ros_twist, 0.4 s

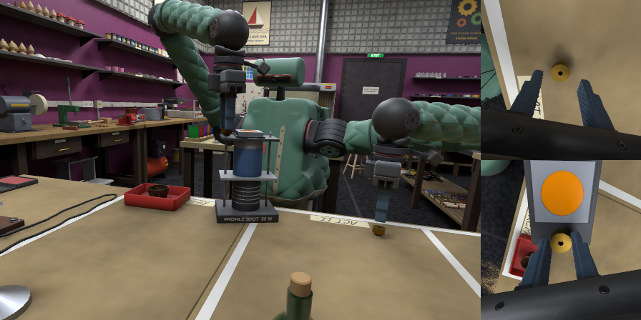R 682 101 230, 0 0 -100, 65 76 0, 26. L 589 454 54, 0 0 -100, 100 -1 0, 44. Base. Camera 1277 449 280, -87 -45 -19, -47 88 4

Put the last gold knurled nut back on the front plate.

right_twist: {linear: {x: 0.001, y: -0.001, z: 0.000}, angular: {x: -0.01, y: 0.00, z: -1.36}}
right_gripper: {position: 0.020}
left_twist: {linear: {x: -0.001, y: 0.001, z: 0.000}, angular: {x: 0.00, y: 0.00, z: 0.00}}
left_gripper: {position: 0.044}
cmd_vel: {linear: {x: 0.000, y: 0.000}, angular: {z: 0.000}}
